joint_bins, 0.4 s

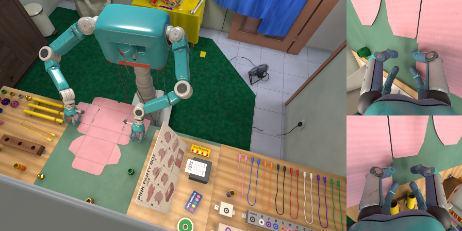R joints 39 58 -56 97 -137 62 -77, 514 -351 21, 43 -5 -90, 55 -77 30, 40, tips 0 -27 123, 27 0 123, 0 27 123, -26 0 123. L joints 65 31 -85 85 -146 59 -53, 559 106 23, 57 -6 -82, -64 -66 -40, 39, tips 0 26 123, 26 0 123, 0 -26 123, -26 0 123. Torso joints 472. Base. Camera 987 408 1253, -46 -7 -88, -17 98 1

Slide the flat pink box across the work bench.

129 130 129 133 129 131 130 104 128 121 128 134 128 128 128 134 128 122 128 128 130 131 129 133 130 131 128 103 128 136 129 134 128 129 128 122 129 121 128 129 128 128 128 128
